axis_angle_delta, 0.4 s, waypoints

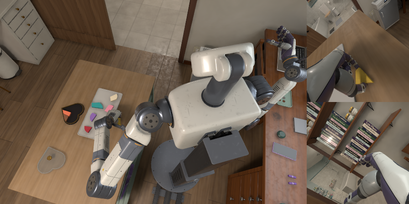R 347 -491 468, 87 48 9, 48 -88 3, 96, tips 15 -12 123, 21 106 124, 4 106 125, -13 107 122, -28 104 102. L 281 377 17, 0 0 -100, -87 50 0, 26, tips 15 -18 124, 15 -75 125, 6 -43 68, -10 -40 60, -21 -40 54. Base. Camera -196 283 1164, 43 -12 -90, -26 -97 1

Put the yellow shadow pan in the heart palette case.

right position: 0.0 0.0 0.0
left position: 0.3 1.0 2.5; rotation: -0.58 0.12 -0.81 0.4; gripper: 1.1; thumb: 0.0 -0.9 -0.1; index: 0.1 0.9 -0.1; middle: 0.0 0.0 -0.3; ring: 0.0 0.0 -0.3; little: 0.0 0.0 -0.3
base: 0.0 0.0 0.0
